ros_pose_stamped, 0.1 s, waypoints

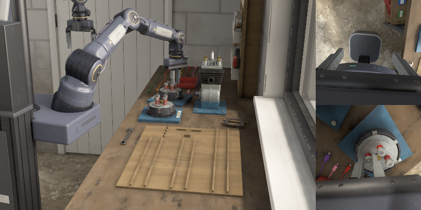R 628 -392 96, 0 0 -100, -79 61 0, 18. L 377 -20 291, 0 0 -100, 0 -100 0, 110. Base. Camera -1390 -1011 668, 90 32 -31, 33 -94 0
right_pose: {position: {x: 0.6283, y: -0.3924, z: 0.0959}, orientation: {x: -0.439, y: 0.898, z: 0.001, w: 0.001}}
right_gripper: {position: 0.0183}
left_pose: {position: {x: 0.3771, y: -0.0198, z: 0.2912}, orientation: {x: -1.000, y: 0.000, z: 0.001, w: 0.001}}
left_gripper: {position: 0.1100}
base: {forward: 0.0000, left: 0.0000, turn_left: 0.000}

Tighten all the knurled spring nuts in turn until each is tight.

right_pose: {position: {x: 0.6291, y: -0.3924, z: 0.0954}, orientation: {x: -0.321, y: 0.947, z: -0.002, w: -0.001}}
right_gripper: {position: 0.0000}
left_pose: {position: {x: 0.3770, y: -0.0201, z: 0.2913}, orientation: {x: -1.000, y: 0.000, z: 0.000, w: 0.000}}
base: {forward: 0.0003, left: 0.0001, turn_left: 0.000}
